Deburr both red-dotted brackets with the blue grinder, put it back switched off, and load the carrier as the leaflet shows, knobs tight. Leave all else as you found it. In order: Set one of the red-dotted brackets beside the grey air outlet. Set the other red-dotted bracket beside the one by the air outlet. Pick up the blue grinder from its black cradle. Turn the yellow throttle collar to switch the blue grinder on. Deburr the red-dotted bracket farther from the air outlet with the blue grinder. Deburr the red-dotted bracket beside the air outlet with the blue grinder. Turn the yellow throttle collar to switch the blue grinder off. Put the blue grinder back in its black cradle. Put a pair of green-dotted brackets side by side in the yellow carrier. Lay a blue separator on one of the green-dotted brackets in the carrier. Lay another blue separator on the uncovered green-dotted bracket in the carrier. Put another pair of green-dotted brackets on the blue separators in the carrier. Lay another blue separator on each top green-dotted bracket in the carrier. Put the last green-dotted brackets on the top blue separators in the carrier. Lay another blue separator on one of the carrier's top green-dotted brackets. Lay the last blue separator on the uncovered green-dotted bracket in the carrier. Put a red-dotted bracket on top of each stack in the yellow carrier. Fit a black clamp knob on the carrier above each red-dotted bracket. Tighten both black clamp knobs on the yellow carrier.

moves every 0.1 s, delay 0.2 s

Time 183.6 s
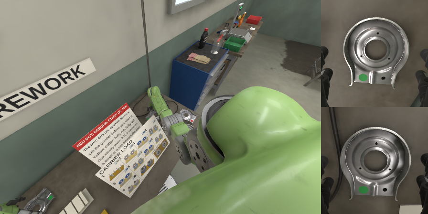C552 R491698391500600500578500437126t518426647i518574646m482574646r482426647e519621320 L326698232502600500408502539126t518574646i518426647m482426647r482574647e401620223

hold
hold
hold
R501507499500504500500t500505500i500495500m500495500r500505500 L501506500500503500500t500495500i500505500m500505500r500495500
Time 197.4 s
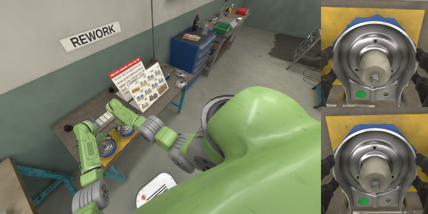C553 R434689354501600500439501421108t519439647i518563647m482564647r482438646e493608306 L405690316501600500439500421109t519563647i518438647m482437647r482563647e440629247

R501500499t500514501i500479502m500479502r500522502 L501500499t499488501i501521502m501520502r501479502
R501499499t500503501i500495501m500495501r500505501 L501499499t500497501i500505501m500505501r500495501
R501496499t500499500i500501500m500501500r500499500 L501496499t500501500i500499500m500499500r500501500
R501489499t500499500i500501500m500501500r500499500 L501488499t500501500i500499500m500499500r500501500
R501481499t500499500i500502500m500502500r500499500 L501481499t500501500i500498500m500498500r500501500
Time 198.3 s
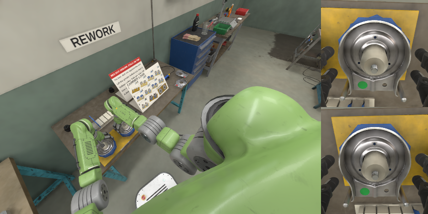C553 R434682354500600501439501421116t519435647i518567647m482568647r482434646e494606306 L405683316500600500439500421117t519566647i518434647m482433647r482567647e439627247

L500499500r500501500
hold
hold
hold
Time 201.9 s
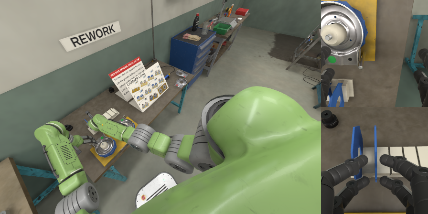C553 R382675356444571543561500579016t518484647i518515646m482515646r482484647e484608297 L386668303501600500439500421126t519571647i518429647m482429647r482571647e433621244

hold
hold
R502499501
hold
R502499500
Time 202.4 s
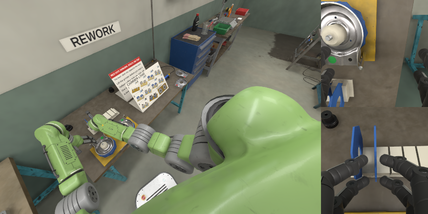C553 R382675356444571543561500579016t518484647i518515646m482515646r482484647e484608297 L386668303501600500439500421126t519571647i518429647m482429647r482571647e433621244

hold
hold
R496508504t500505500i500496500m500496500r500505500 Lt500494500i500505500m500505500r500494500
R491516508 Lt500489500i500510500m500511500r500489500
R491515508t500505500i500495500m500496500r500505500 Lt500489500i500511500m500511500r500488500
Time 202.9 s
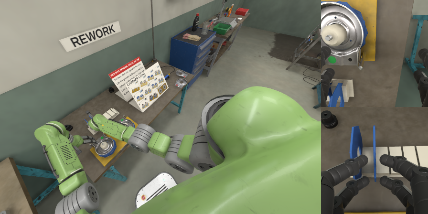C552 R381676357444571543561500579014t518485647i518515646m482515646r482485647e483608298 L386668303501600500439500421122t519569647i518431647m482431647r482569647e433621244

R494509505t500505500i500495500m500496500r500505500 Lt500492499i500510499m500510499r500489499
R499504502t500505500i500495500m500496500r500505500 Lt500495500i500510500m500511500r500488500
Rt500505500i500495500m500496500r500506500 Lt500496500i500511500m500511500r500488500
Rt500500499i500500499m500495500r500502500 Lt500494500i500511500m500512500r500487500
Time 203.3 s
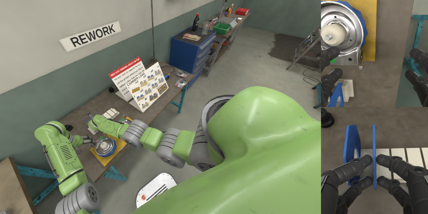C553 R378681359444571543561500579002t518491647i518509647m482510646r482491647e478606301 L387669303501600500439500421095t519556647i518445647m482445647r482554646e434621244

Rt500506497i500490495m500491496r500510495 Lt500493500i500511500m500511500r500488500
Rt500513493i500480490m500482490r500519489 Lt500492500i500511500m500512500r500488500
Rt500519490i500474486m500475485r500526484 Lt500491500i500512500m500512500r500488500
Rm500476486 Lt500491500i500512500m500512500r500488500
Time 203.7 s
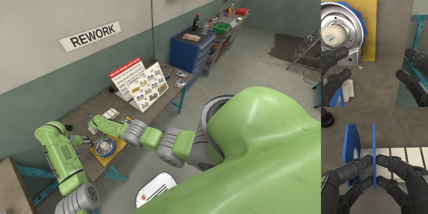C553 R378681359444571543561500579000t518493646i518508646m482508646r482493646e477606301 L386668303501600500439500421074t519548647i518459647m482459647r482539646e433621244

Rt500517491r500524486 Lt500491500i500512500m500512500r500488500
Lt500490500i500513500m500512500r500488500
Lt500488500i500513500m500513500r500488500
R502498499 L502499500t500488500i500507500m500506500r500495500
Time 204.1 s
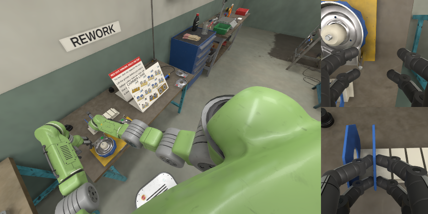C553 R378681359444571543561500579000t518493646i518507646m482508646r482494646e478606301 L387668303501600500439500421047t519536647i518473647m482474647r482524647e433621244

R502497499 Lt500487500i500506500m500506500r500495500
L502499500t500490500i500502500m500502500r500499500
Lt500496498i500510497m500510497r500490497
R502500499 Lt500498500i500502500m500502500r500499500
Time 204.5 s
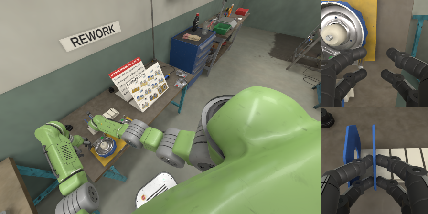C553 R378681359444571543561500579000t518493646i518507646m482508646r482494646e478606301 L387668303501600500439500421023t519521647i518482647m482482647r482517647e433621244

Lt500496499i500504499m500504499r500497499
R502491499e504504498 L501499502501505501500t500489497i500511495m500511495r500490496
R502476499500501500500e508504496 L500499507502515503500t500498500i500498500m500498500r500502501
R507468497499506502500 L499499511503525506500i500495502r500505502e501503503
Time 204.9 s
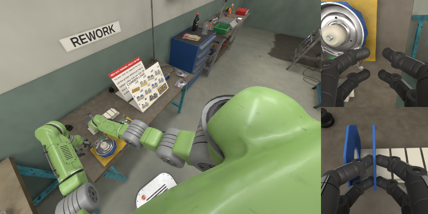C553 R378681359444571543561500579000t518493646i518507646m482508646r482494646e478606301 L387668303501600500439500421014t519517646i518487646m482487646r482513645e433621244

R516470494498513506500 L499498515504532508500m500492503e503506503
R525481491496521509500 L499499516503537509500
R530490489495526512500 L498498517503538511500
R532498488495528515500 L498499517502538512500
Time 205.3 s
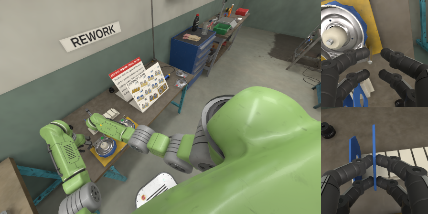C553 R382670357446569548570506571000t518493646i518507646m482508646r482494646e484610297 L386669309493600505414497450015t519516646i518485647m482485646r482515646e435623244

R533501487496529517500 L498500518501538512500
R533501488497529519500 L498500518499538513500
R533501488498528521500 L498499518498537514500
R534501487498527523500 L498499517498537515500
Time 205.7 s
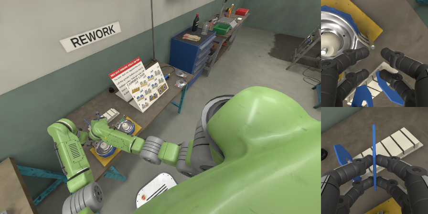C552 R397669353455561565589531533000t518493646i518507646m482508646r482494646e498622286 L383669318481597514403479510016t519516646i518485647m482484646r482516646e436624245

R535501487499526524500 L498499517497537515500
R536501487500526526500 L498500517496536516500
R536502487501525527500 L498500517495535517500
R535503487502523529500 L498500517494535518500
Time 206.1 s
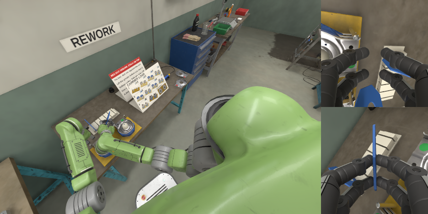C552 R411669348463548579579561499000t518493646i518507646m482507646r482494646e509630280 L381669326470593523428463558016t519516646i518484647m482484646r482516646e438625246

R534505487503521530500 L498500517493534519500
R535506487504519531500 L498501517491534520500
R535507487504518532500 L498503517490533520500
R533509488505515531500 L497504517490532520500
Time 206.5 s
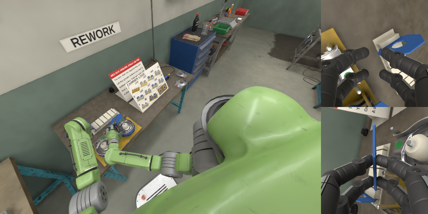C552 R424670344471534589549586483000t518493646i518507646m482507646r482494646e516634276 L380669332461587530470457585016t519516646i518484647m482484646r482516646e439626246

R528511490505512526500 L497505517489532521500
R519510493504507518500 L497506517488531522500
R508505496502503509500 L498507517488529522500
L496507517489526520500
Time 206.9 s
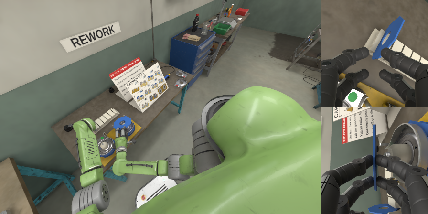C552 R436673339478518596508598483000t518493646i518507646m482507646r482494646e523638274 L378671340452580536524472593016t519516646i518484647m482484646r482516646e440627247

L494511514490521517500
R501500500 L495510510493514512500
L498505504
hold
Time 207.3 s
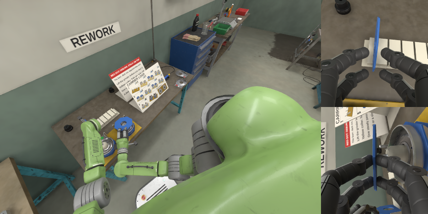C553 R437674339479517596503599484000t518493646i518507646m482507646r482494646e523638274 L376676348445572542560499580016t519516646i518484647m482484646r482516646e441627250

hold
hold
R501499499
R500500499
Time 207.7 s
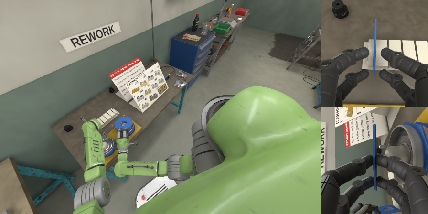C552 R437674339479517596503599484000t518493646i518507646m482507646r482494646e523639274 L375676348444571543561500579016t519516646i518484647m482484646r482516646e440627250

L499500500
hold
L500499499
hold
hold
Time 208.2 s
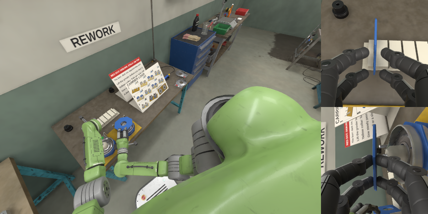C553 R437674339479517596503599484000t518493646i518507646m482507646r482494646e523638274 L375676348444571543561500579016t519516646i518484647m482484646r482516646e440627250

R500509501 L496507503t500496500i500505500m500504500r500495500
R500519502501501500500 L492515507500500501500
R500523501 L491516507t500496500i500506500m500505500r500495500
R500520500 L494510504t500496500i500506500m500505500r500495500
R501512499 L498504501t500496500i500506500m500505500r500495500
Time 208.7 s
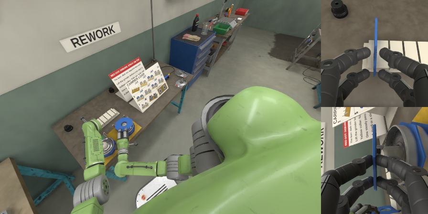C552 R437680340480516597503599485000t518493646i518507646m482507646r482494646e519639274 L373680350444571543561500579008t519513646i518488647m482487646r482512647e438626254

L501500499t500496500i500505500m500505500r500495500
Lt500501500i500501499m500505500r500500499
L501499499t500497498i500508496m500506497r500493497
Lt500489495i500517491m500514492r500483492
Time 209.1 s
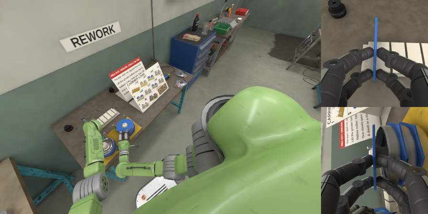C553 R437684339480516597503599485000t518493646i518507646m482507646r482494646e518639274 L372682351444571543561500579002t519509647i518492648m482491647r482509648e438626254

Lt500482491i500525486m500522487r500474486
Lt500482491i500526486m500523487r500473485
Li500526485
Rt500513494i500482491m500481490r500518491
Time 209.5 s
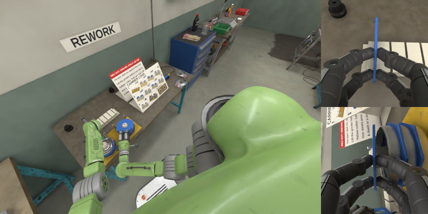C553 R437684339480516597503599485000t518493646i518507646m482507646r482494646e518639274 L371682351444571543561500579000t519508646i518494646m482493646r482507646e438626254

Rt500504498i500494497m500493497r500507497
Rt500499500i500501500m500501500r500499500
Rt500499500i500501500m500501500r500499500
Rt500498500i500501500m500501500r500499500
Rt500498500i500502500m500502500r500498500
Rt500494500i500506500m500505500r500494500
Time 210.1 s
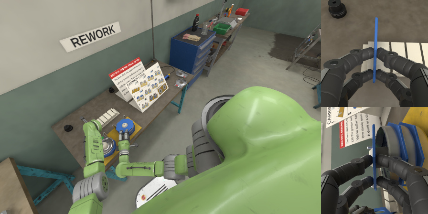C553 R437684339480516597503599485002t518491647i518509646m482510646r482491647e518639274 L372682351444571543561500579000t519508646i518494646m482493646r482507646e438626254

Ri500508500m500506500r500493500
Rt500496500i500509501r500495500
Ri500509501m500504500
Rt500499500i500509502m500504501
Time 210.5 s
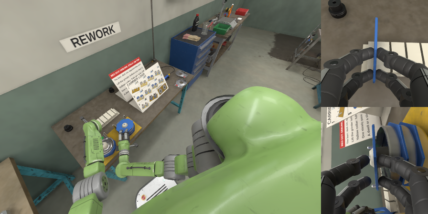C552 R437684339480516597503599485011t518485647i518512645m482514646r482486647e518639274 L371682351444571543561500579000t519508646i518494646m482493646r482507646e438626254

R501501499m500504501
R502501498i500509503m500504501 L501497499
R503503493 L501483499
R504503488 L503469498499502502500
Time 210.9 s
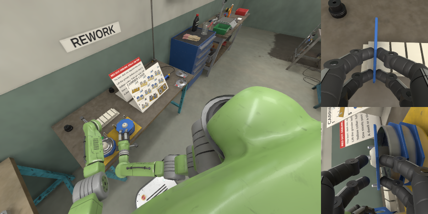C552 R437684339480516597503599485015t518484647i518515645m482516646r482484647e518639274 L371682351444571543561500579000t519508646i518494646m482493646r482507646e438626254

R507497480i500508503 L512465489496508508500
R511488477i500503501m500499500 L523471478492514516500
R524481484i500496499m500497500 L532479469489519523500
R537479496i500494499 L536486465487521527500
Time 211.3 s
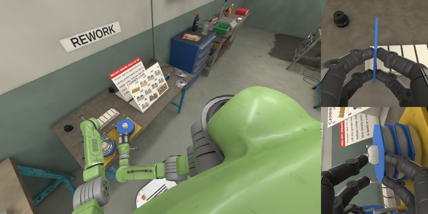C553 R440683331480516597504599484022t518484647i518523648m482519647r482484647e523639272 L376669346441567545568511572000t519508646i518494646m482493646r482507646e443628246

R548483508 L538492464485521530500
R553488517i500497499 L539496465484520531500
R555491522 L538501465484518531500
R556491522 L536506466484516531500
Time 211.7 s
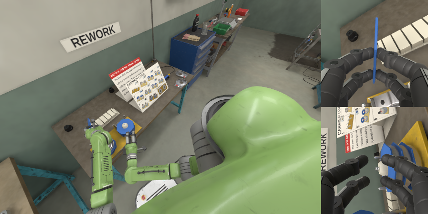C552 R454676333479517596503599484017t518484647i518517647m482516647r482484647e537639274 L388665334433553551574548548000t519508646i518494646m482493646r482507646e450632231

R555491521 L533510467484514529500
R554491520 L532512468484511528500
R550492518 L531513469485510528500
R545493516 L531515471485509527500
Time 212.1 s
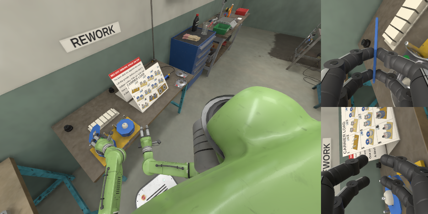C552 R479672343479517596503599484016t518484647i518516646m482516647r482484647e563634267 L404667319425534557549586514000t519508646i518494646m482493646r482507646e455633207

R537494513 L527517474486507525500
R529495510 L522517478488505521500
R516498506501500500500 L512512487493503512500
hold
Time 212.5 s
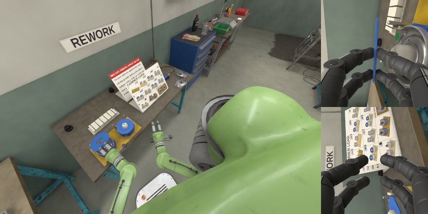C552 R494670349479516597503599484016t518484647i518516646m482516647r482484647e569629257 L414672309422520560520598494000t519508646i518494646m482493646r482507646e452634201

R501500501 L500501500500500501500
hold
hold
hold
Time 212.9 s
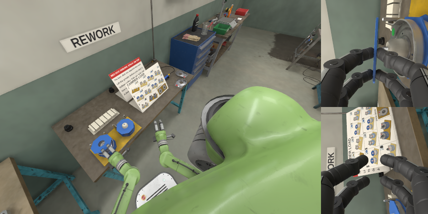C552 R497669350479516597503599485016t518484647i518516646m482516647r482484647e570628252 L416674307422516560513599490000t519508646i518494646m482493646r482507646e450634200

hold
R499500499 L500501500
R498500500 L500502500
hold
Li500525486m500524486
